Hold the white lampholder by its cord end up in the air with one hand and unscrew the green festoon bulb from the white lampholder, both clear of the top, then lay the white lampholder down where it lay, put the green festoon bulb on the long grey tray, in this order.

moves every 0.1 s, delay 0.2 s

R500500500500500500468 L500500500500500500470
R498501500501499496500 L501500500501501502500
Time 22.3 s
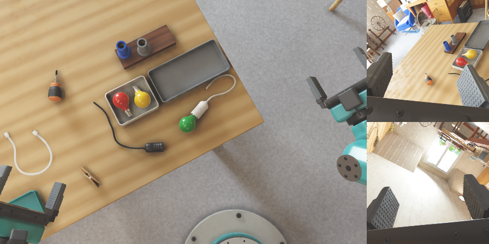C580 R576671313459514590434564460094 L430662255526515595571563470094

R496503500503497489500 L503501501502502505500
R491507500506494479500 L505503503503504510500
R487510500509490468500 L508503504505507515500
R484512500512487461500 L510504504506508518500
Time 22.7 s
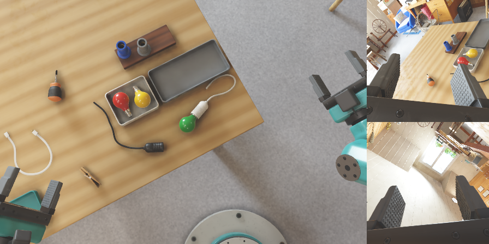C580 R574672313458517589449577461066 L431663255528515595565570470065

R483514499514485457500 L511504505508508520500
R483514499515484457500 L511504505508509521500
R483513499516483458500 L510504505508509521500
R483514499517481458500 L510504505509509520500
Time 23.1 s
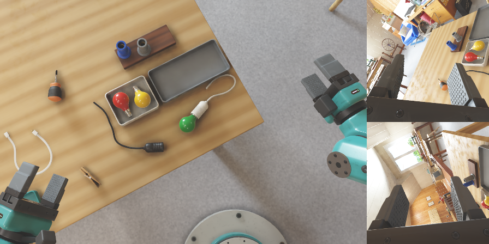C580 R567678313452527584511596476062 L436664257536514592537589472064

R483514499517480459500 L511505505510509519500
R483514500517479459500 L512504505510509520500
R483513500517478462500 L511504504510509520500
R483513499518477463500 L510504504510509519500
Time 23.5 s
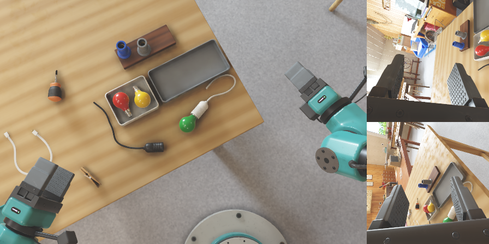C580 R559684313447537576569571513062 L441666259544514589504598483064

R482514499519475462500 L510505505511509519500
R483513499520475464500 L510504505512508518500
R484513499520474465500 L511504505512509518500
R484513499520473466500 L511504504512509518500
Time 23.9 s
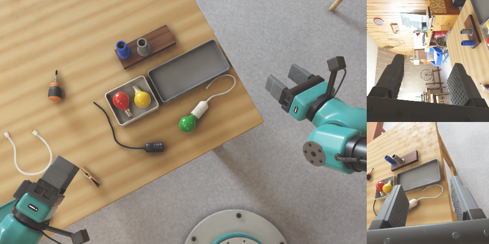C580 R551690312444547568581516556062 L445668262551513585474596501064

R483514499521471466500 L510504504513508518500
R482514499521470467500 L510504505513508518500
R483513499521470469500 L511504505513509517500
R484513499521469470500 L511504505514509517500
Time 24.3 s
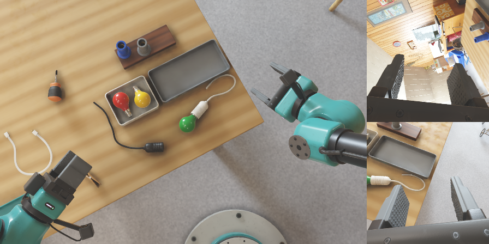C580 R544696312442556559544460581062 L450670263559512580450583524064

R484513499521469471500 L510504504514508517500
R483514499516470475500 L510505504514508517500
R483514498510473479500 L510505504515509516500
R484514498501479484500 L511504504515509515500
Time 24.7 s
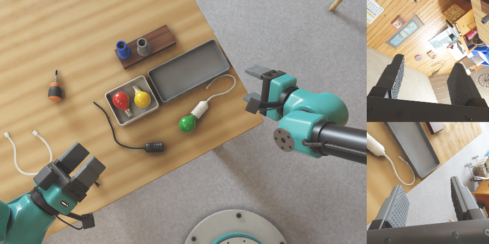C580 R536702311441565549482431570062 L454672265566512575435560547064

R484514498493486487500 L510504505516508515500
R484515497487490489500 L510504505516508515500
R483514496485491490500 L510504504516508515500
R484514496484491490500 L511504504517509515500
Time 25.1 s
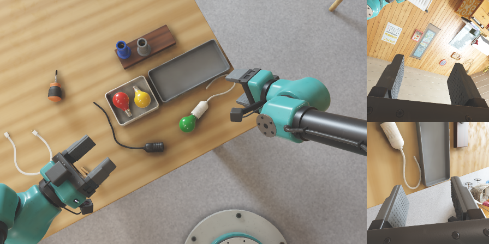C580 R529709310446579529451443566062 L459674267572511568432530567064

R485514497484491491500 L510504504517509514500
R485513497484491491500 L510504504517508513500
R484513497484491490500 L510505504518508513500
R485513497485492490500 L510504504517508513500
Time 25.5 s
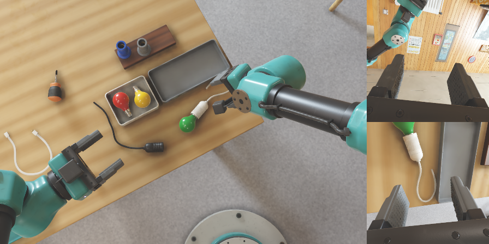C580 R523715309457590501435468569062 L464675269578511561439495579064

R486513497486492490500 L509503504517508512500
R489510497489493492500 L507503503514506509500
R492507498492495495500 L505503502509504506500
R496503499495498497500 L503501501505502504500
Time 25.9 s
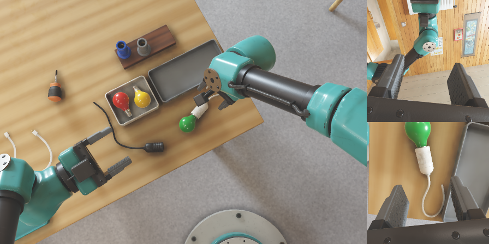C580 R517720307472593478424492564062 L467677271583511555451466580064

hold
hold
R500501500500500500480
R499505499
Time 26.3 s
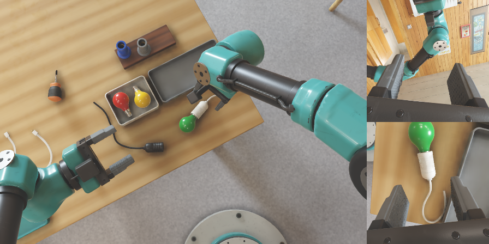C580 R516721307475593473423497563062 L468678271583511554454460579064

R498511498
R497518497
R496523495
R496525494
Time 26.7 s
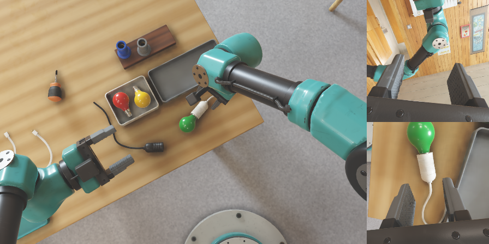C580 R515726306475593473423497563042 L468678271583511554454460579064

R495524494
R495519496
R496515496
R498509497
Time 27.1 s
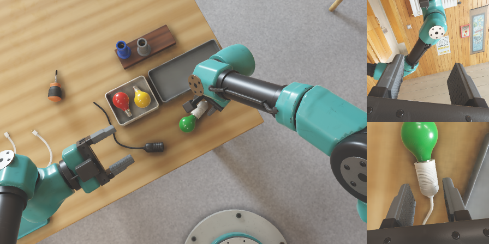C580 R513736304475593473423497563042 L468678271583511554454460579064

R498505498
R499502499
R500501500
R500500500500501500460
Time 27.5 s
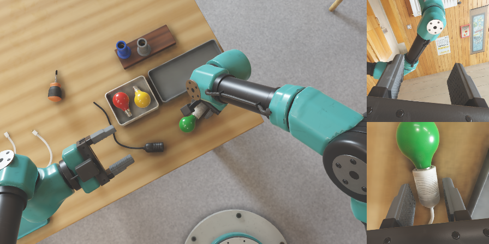C580 R512738303475593473423497563042 L468678271583511554454460579064

R500500500500501500460
R500500500500500500460
hold
hold
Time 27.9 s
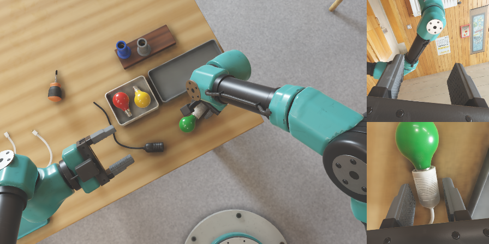C580 R512739303474593474423497564042 L468678271583511554454460579064

R500500500500500500468
hold
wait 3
R500496500 L504502502
R500491500 L508505505
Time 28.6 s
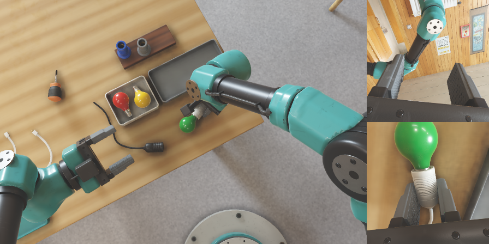C580 R512739303474593474423497564027 L468678271583511554454460579064

R500481500 L513508508
R500472500500500501500 L517511510
R500464499498502502500 L520513512
R499459497496504503500 L522514513
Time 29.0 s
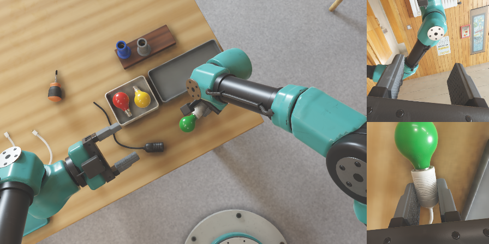C580 R512732303474593474423497564027 L472680274583511554454460579064

R498457496495506505500 L522514513
R497459494493508507500 L521513512
R496460494492509508500 L521514512
R496464495492508508500 L519513511
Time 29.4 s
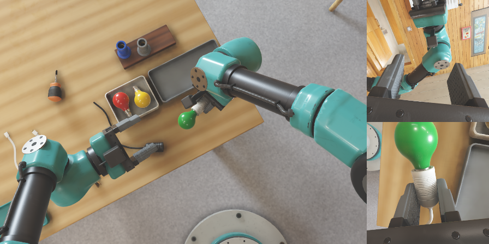C580 R511715301467590471428496570027 L482686280583511554454460579064

R498472496494507506500 L515510509
R499482498496504504500 L509506506
R499491499498502502500
hold
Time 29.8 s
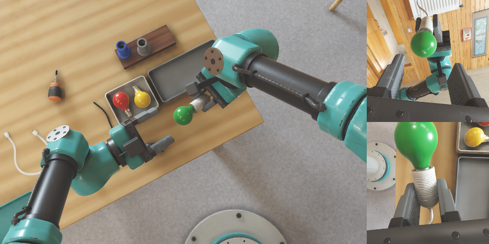C580 R510701299455583467437497578027 L489691284583511554454460579064

hold
L501500500
hold
hold
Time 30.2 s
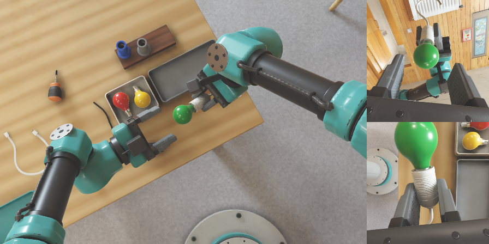C580 R510699299453582466438497578027 L490691284583511554454460579064

L503500502500501500494
L507501504
L513501507
L517501509
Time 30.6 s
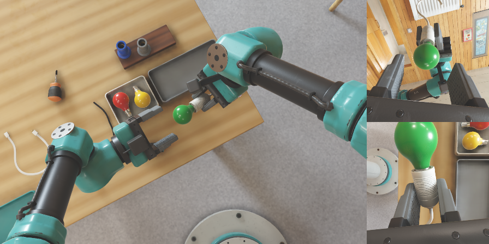C580 R510699299453582466438497578027 L492692285584511553455461580058

L519502511
L518502511
L515501509
L512501507
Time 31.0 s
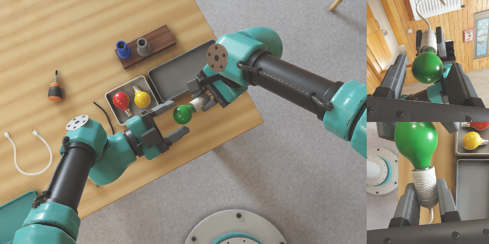C580 R510700299454582466438497578027 L499692290584512553455461580058

L508501505
L505501503
hold
hold
